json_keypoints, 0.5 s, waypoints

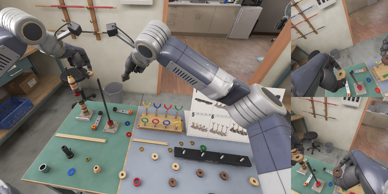R 550 149 373, 0 47 -88, 100 0 0, 16, tips 15 24 124, 15 67 125, 7 44 66, -10 41 60, -21 40 54. L 545 302 375, 4 -24 -97, -98 -17 0, 15, tips 15 -26 124, 15 -67 125, 7 -45 63, -10 -43 56, -22 -42 51. Base. Head 8 42. Camera 117 13 660, 74 10 -67, 13 -99 0
{"right": {"points": [550.3, 92.4, 478.9, 532.1, 148.8, 373.0, 568.2, 148.8, 372.9], "thumb": [15.4, 24.1, 124.3], "index": [14.8, 66.8, 125.5], "middle": [6.5, 43.7, 66.2], "ring": [-9.9, 41.4, 59.5], "little": [-21.3, 40.3, 53.9]}, "left": {"points": [539.8, 331.0, 491.7, 527.5, 298.9, 375.4, 562.4, 305.1, 375.4], "thumb": [15.3, -26.1, 124.2], "index": [14.8, -67.4, 125.2], "middle": [6.6, -45.5, 62.6], "ring": [-10.0, -43.3, 55.5], "little": [-21.8, -41.6, 50.9]}, "base": [0.0, 0.0, 0.000], "head": [0.134, 0.732]}

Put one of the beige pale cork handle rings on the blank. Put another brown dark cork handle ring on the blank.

{"right": {"points": [550.3, 92.4, 478.7, 539.7, 148.8, 372.8, 560.7, 148.8, 372.8], "thumb": [14.4, 28.1, 123.3], "index": [16.1, 61.4, 124.4], "middle": [6.4, 43.7, 66.6], "ring": [-10.4, 41.1, 59.1], "little": [-20.8, 40.2, 53.8]}, "left": {"points": [544.1, 306.9, 487.1, 539.2, 276.1, 370.8, 559.2, 279.7, 370.8], "thumb": [16.2, -36.5, 121.7], "index": [16.5, -55.6, 122.3], "middle": [6.6, -45.5, 62.5], "ring": [-10.4, -42.8, 55.6], "little": [-21.4, -41.6, 50.9]}, "base": [-0.1, -0.1, 0.000]}
